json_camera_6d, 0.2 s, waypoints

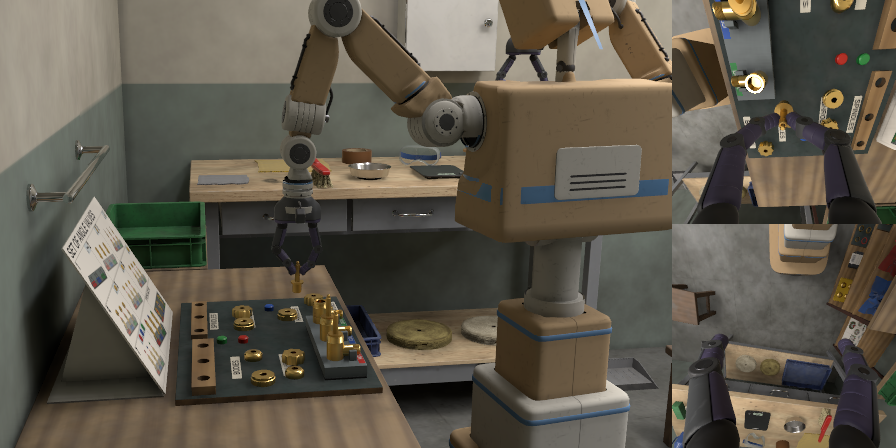R 467 -329 2095, 0 97 23, -95 7 -29, 126, tips 0 -74 146, 0 74 147. L -78 88 1664, -2 97 23, -99 2 -16, 5, tips 0 10 146, 0 -11 146. Base. Camera 609, 1 -97 -23
{"right": {"position": [0.467, -0.329, 2.095], "rotation": [0.300, 0.218, -0.929, -0.954, 0.065, -0.293], "gripper": 0.126, "thumb": [0.000, -0.074, 0.146], "index": [0.000, 0.074, 0.147]}, "left": {"position": [-0.078, 0.088, 1.664], "rotation": [0.156, 0.230, -0.961, -0.988, 0.020, -0.155], "gripper": 0.005, "thumb": [0.000, 0.010, 0.146], "index": [0.000, -0.011, 0.146]}, "base": [0.000, 0.000, 0.000]}

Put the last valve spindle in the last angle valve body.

{"right": {"position": [0.467, -0.329, 2.095], "rotation": [0.300, 0.220, -0.928, -0.954, 0.065, -0.293], "gripper": 0.126, "thumb": [0.000, -0.074, 0.146], "index": [0.000, 0.074, 0.147]}, "left": {"position": [-0.043, 0.090, 1.646], "rotation": [0.155, 0.225, -0.962, -0.988, 0.028, -0.153], "gripper": 0.000, "thumb": [0.000, 0.000, 0.141], "index": [0.000, 0.005, 0.139]}, "base": [0.000, 0.000, 0.000]}
